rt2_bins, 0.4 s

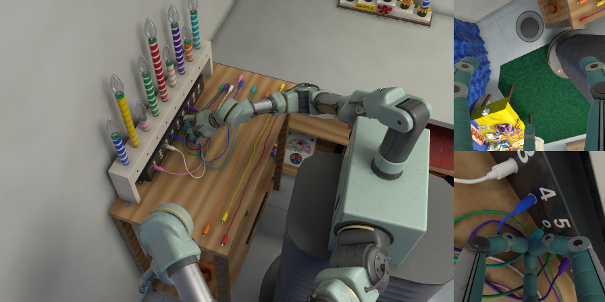R 621 -289 31, 68 -9 -72, 24 -91 35, 1, tips 0 -9 132, 6 3 129, -8 6 133. L 400 332 363, 0 0 -100, 0 -100 0, 142, tips 0 82 147, 71 -41 147, -71 -41 147. Base. Camera 192 618 1303, 18 -55 -82, -96 -27 -3

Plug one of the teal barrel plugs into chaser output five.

0 141 126 128 129 129 126 255 128 128 128 128 128 128 128 128 128 128 128 128 128 128 128 0 128 128 128 128 128 128 128 128 128 128 128 128
